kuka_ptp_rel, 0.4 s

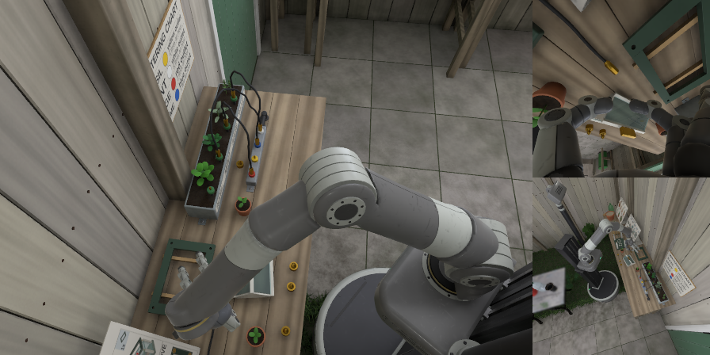R joints -36 47 24 96 -60 65 74, 450 396 74, 17 -26 -95, 97 -12 20, 24, tips 0 -25 158, 30 124 157, 0 23 160, -30 125 157. Torso joints 797. Base. Camera 164 471 1150, 36 -35 -87, -73 -68 -3

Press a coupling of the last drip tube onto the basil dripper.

PTP_REL {A1 -4.07, A2 4.41, A3 -1.00, A4 -6.69, A5 -1.82, A6 5.97, A7 -6.53}
